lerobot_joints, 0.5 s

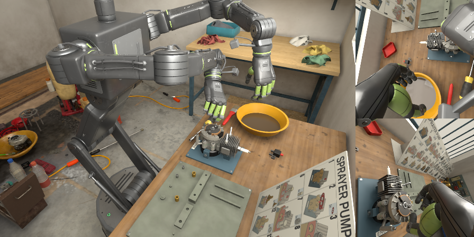R joints 95 -9 -106 82 79 -117 128, 425 14 971, -17 -29 -94, 69 -72 10, 12, tips 17 28 106, 17 66 108, 6 44 74, -10 40 66, -22 40 58. L joints 108 33 -108 83 103 -75 -3, 525 176 1038, -26 39 -89, -59 66 46, 59, tips 14 -10 124, 21 -84 125, 4 -84 125, -13 -83 121, -28 -85 109. Torso joints 448. Base. Camera 627 -635 1476, -37 71 -60, 89 45 -2
{"right_j1.pos": 95.0, "right_j2.pos": -9.4, "right_j3.pos": -105.9, "right_j4.pos": 81.9, "right_j5.pos": 78.7, "right_j6.pos": -116.5, "right_j7.pos": 128.1, "right_grip.pos": 13, "right_thumb_x.pos": 16.9, "right_thumb_y.pos": 27.5, "right_thumb_z.pos": 106.3, "right_index_x.pos": 17.3, "right_index_y.pos": 66.3, "right_index_z.pos": 107.6, "right_middle_x.pos": 6.4, "right_middle_y.pos": 43.5, "right_middle_z.pos": 73.7, "right_ring_x.pos": -9.6, "right_ring_y.pos": 40.2, "right_ring_z.pos": 65.6, "right_little_x.pos": -21.8, "right_little_y.pos": 40.3, "right_little_z.pos": 58.4, "left_j1.pos": 107.8, "left_j2.pos": 33.1, "left_j3.pos": -107.7, "left_j4.pos": 82.6, "left_j5.pos": 102.8, "left_j6.pos": -74.6, "left_j7.pos": -3.3, "left_grip.pos": 61, "left_thumb_x.pos": 14.5, "left_thumb_y.pos": -10.0, "left_thumb_z.pos": 124.5, "left_index_x.pos": 20.8, "left_index_y.pos": -83.5, "left_index_z.pos": 125.2, "left_middle_x.pos": 3.7, "left_middle_y.pos": -83.8, "left_middle_z.pos": 125.3, "left_ring_x.pos": -12.8, "left_ring_y.pos": -83.2, "left_ring_z.pos": 121.1, "left_little_x.pos": -27.7, "left_little_y.pos": -85.3, "left_little_z.pos": 109.1, "t1.pos": 448.2, "forward.pos": 0.0, "left.pos": 0.0, "turn_left.pos": 0.0}

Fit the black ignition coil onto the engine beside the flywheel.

{"right_j1.pos": 98.5, "right_j2.pos": -9.3, "right_j3.pos": -105.7, "right_j4.pos": 82.5, "right_j5.pos": 81.8, "right_j6.pos": -116.5, "right_j7.pos": 127.6, "right_grip.pos": 13, "right_thumb_x.pos": 17.3, "right_thumb_y.pos": 27.0, "right_thumb_z.pos": 106.8, "right_index_x.pos": 17.2, "right_index_y.pos": 66.1, "right_index_z.pos": 107.6, "right_middle_x.pos": 5.7, "right_middle_y.pos": 43.5, "right_middle_z.pos": 74.4, "right_ring_x.pos": -9.7, "right_ring_y.pos": 40.7, "right_ring_z.pos": 65.0, "right_little_x.pos": -20.8, "right_little_y.pos": 39.3, "right_little_z.pos": 59.5, "left_j1.pos": 107.8, "left_j2.pos": 33.1, "left_j3.pos": -107.7, "left_j4.pos": 82.6, "left_j5.pos": 102.8, "left_j6.pos": -74.6, "left_j7.pos": -3.3, "left_grip.pos": 61, "left_thumb_x.pos": 14.5, "left_thumb_y.pos": -10.1, "left_thumb_z.pos": 124.5, "left_index_x.pos": 20.4, "left_index_y.pos": -83.1, "left_index_z.pos": 125.3, "left_middle_x.pos": 3.7, "left_middle_y.pos": -83.6, "left_middle_z.pos": 125.3, "left_ring_x.pos": -12.8, "left_ring_y.pos": -84.1, "left_ring_z.pos": 121.1, "left_little_x.pos": -27.6, "left_little_y.pos": -85.3, "left_little_z.pos": 109.1, "t1.pos": 448.2, "forward.pos": 0.0, "left.pos": 0.0, "turn_left.pos": 0.0}
